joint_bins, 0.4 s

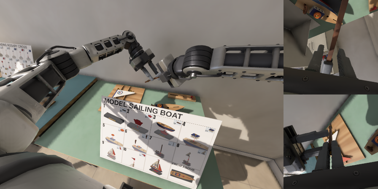R joints 103 21 -101 105 -121 49 -53, 502 74 1100, 56 49 -66, -20 -70 -69, 6. L joints 84 35 -78 65 -52 83 -101, 525 102 1083, -19 -72 -67, 80 -50 32, 30. Torso joints 467. Base. Head 19 44. Camera 118 27 1344, 68 24 -69, 33 -94 0

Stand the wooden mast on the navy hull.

142 118 132 115 168 155 123 1 135 150 120 137 107 122 148 216 128 128 128 128 128 128
